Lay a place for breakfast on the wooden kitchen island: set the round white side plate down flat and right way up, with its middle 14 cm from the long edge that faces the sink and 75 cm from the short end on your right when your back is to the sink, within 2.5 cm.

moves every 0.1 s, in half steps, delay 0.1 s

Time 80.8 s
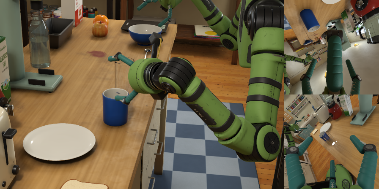C525 R510615659438533429425502566102e594645692 L491620526447535577417499444102e573646492

hold
L497508501493500503500
L494520501484500507500
L493538503468502513500
L492554502455502519500
L490570501443504524500
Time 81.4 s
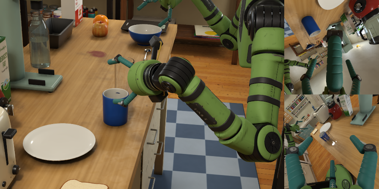C525 R510615659438534429425502566102e594645692 L490626527445543571417485446102e574646492

L490580501434504527460
L490588501427504530460
L493590500425504531460
L493588500425504531460
L491586499426502532471
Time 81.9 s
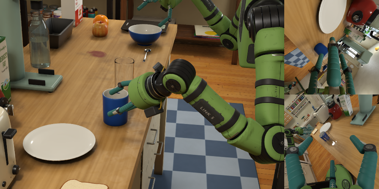C525 R510615659438534429425502566102e594645692 L488645527435561545424443468046e583648493

L486582501427502530500
L479578499430504530500
L474570500439504526500
L471562501452502520500
L472544504468500513500
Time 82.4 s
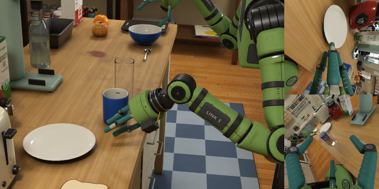C525 R510615659438534429425502566102e594645692 L483661527423561516439421504028e590651499

L472524504
L477508503
L483502501
hold
L496500500
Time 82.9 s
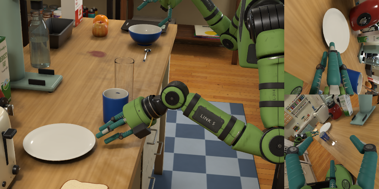C525 R510615659438534429425502566102e594645692 L479664528421560512441420509028e587653501

hold
hold
L493516503
L487530506
L477534507
L471526506
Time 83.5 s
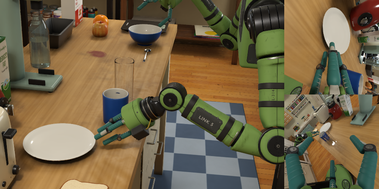C525 R510615659438534429425502566102e594645692 L477667528421560512441420509028e586654503

L466516505
L466510505500502500500
L469506504
L476504504
L486502503
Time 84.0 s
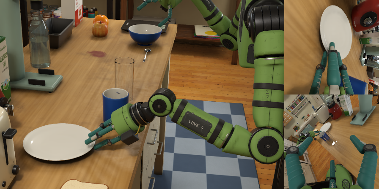C525 R510615659438534429425502566102e594645692 L470670529421560512441420509028e580655505

L494500501
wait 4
L498498499
hold
hold
hold
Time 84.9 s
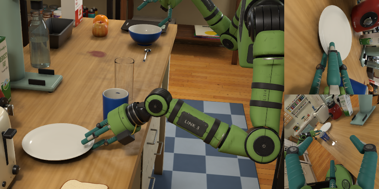C525 R510615659438534429425502566102e594645692 L469670529421560513441420509028e579655505

L500498500500500500472
hold
hold
hold
hold
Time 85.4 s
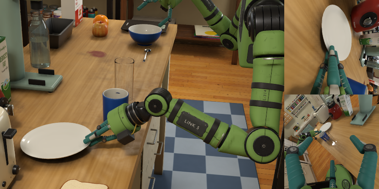C525 R510615659438534429425502566102e594645692 L469670529421560513441420509008e579655505

hold
hold
hold
L500502500
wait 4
R500496500 L500496500e500494496
R500484500e500484500 L500484500e500482496
R500466500e500466500 L500466500e499466497
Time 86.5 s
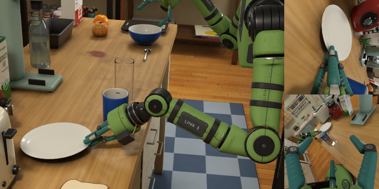C525 R510614659438534429425502566102e594644692 L469670529421560513441420509008e579654504

R500448500e498452503 L500446500e498452499
R503436499e494442506 L503432499e497446498
R503438499e495442504 L502432501e498446499
R502442501e498444503 L500436500e503448499
R500448500e500448500 L500446500e504448500
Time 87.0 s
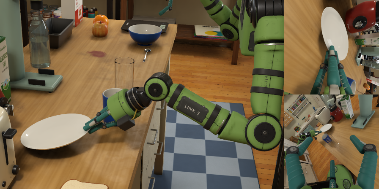C525 R510602659438534429425502566102e593633693 L469657529422561512440421510008e578643504

R500452500e502450497 L500450500e506450501
R500464500e507458493 L502462501501500506500e510452504
Re507474493 L502478501e510470504
hold
hold
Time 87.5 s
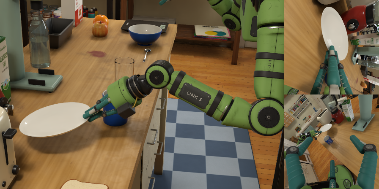C525 R510595659438534429425502566102e594625692 L469651529421560513441420509008e579635504

hold
L502480513
L505462526501502506500
L513444552500506507500
L516438573501510510500
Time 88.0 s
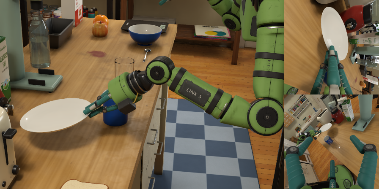C525 R510595659438534429425502566102e594625692 L470646533420559514442419510008e578635505

L520436597501514510500
L520438609504516509500e474512535
L524444618502518508500e469510542
L524448621502518508500e466510547
L526452622502518508500
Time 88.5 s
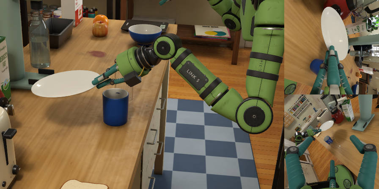C525 R510595659438534429425502566102e594625692 L474634556420555523447417515008e572638514

L527454624504518509500
L529458625505518508500
L528462627503518507500e470508568
L530468627501518506500e470502568
L530474627502520504500
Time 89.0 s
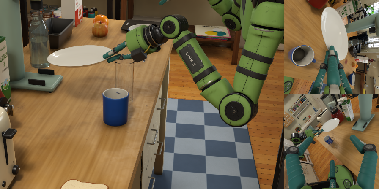C525 R510595659438534429425502566102e594625692 L480625583421552533452415521008e566640529

L532480628502520504500
L534486629503520502500
L536494628501518503500e489496571
L539504627502520501500e495494562
L542516622501520503500e505496553
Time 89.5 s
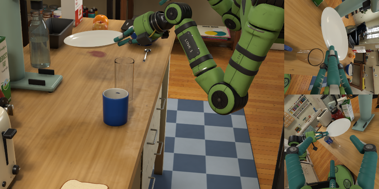C525 R510595659438534429425502566102e594625692 L487623611427552544456414527008e562640545

L545532617503520502500e518498544
L550552606503518502500e527502528
L554570592502516501500e537504513
L555588574502516501500
L552600557502514501500
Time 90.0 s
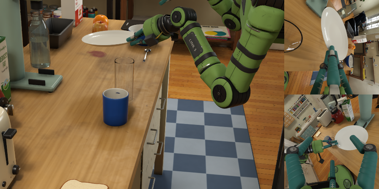C525 R510595659438534429425502566102e594625692 L497635634433551553460414532008e568640552

L543608541502514501500
L533608527502512501500e527508475
L522602518502510501500e516506474
L513592510502508501500
L507580504
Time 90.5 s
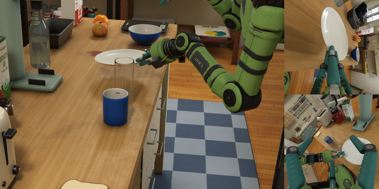C525 R510595659438534429425502566102e594625692 L504657641438551559463414535008e574642548

L504568498
L502552497
L502536497
L501522498
L500514500
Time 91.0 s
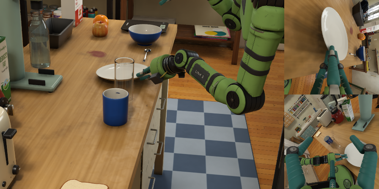C525 R510595659438534429425502566102e594625692 L504669641438551559463414536008e576642547

hold
hold
L501500498
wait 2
L501500498501500498519
hold
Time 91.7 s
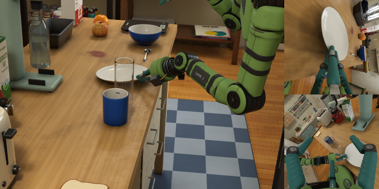C525 R510595659438534429425502566102e594625692 L504670641438551560463414536008e576642547

hold
hold
L505500496
L513500487
L525494475
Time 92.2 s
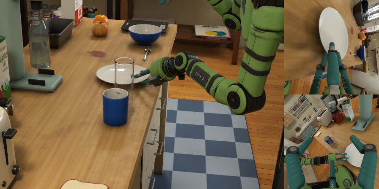C525 R510595659438534429425502566102e594625692 L505670640438551560463414535028e577642546

L535484465e526504465
L538460465497500498540e519504465
L533428469493500493540e505502480
L524400477488500488540e488500504
L517386484485500486540e475496529
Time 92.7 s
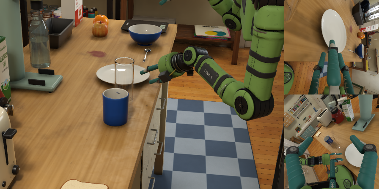C525 R510595659438533429425502566102e594625692 L512659633440555558460417538066e580643541

L512394491487500487536e470494541
L508416495e476494539
L504446498
L501472498
hold
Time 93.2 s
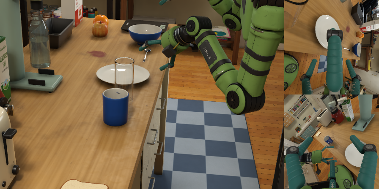C525 R510595659438533429425502566102e594625692 L514642632443562555455421543102e575642547

hold
hold
hold
hold
hold
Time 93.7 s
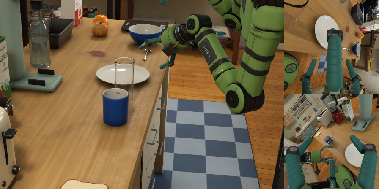C525 R510595659438533429425502566102e594625692 L514642632443562555455421543102e575642547

hold
hold
hold
hold
hold
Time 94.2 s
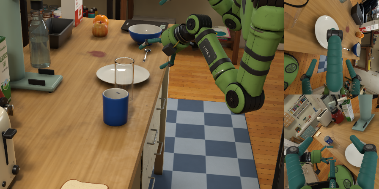C525 R510595659438534429425502566102e594625692 L514642632443562555455421543102e575642547

done
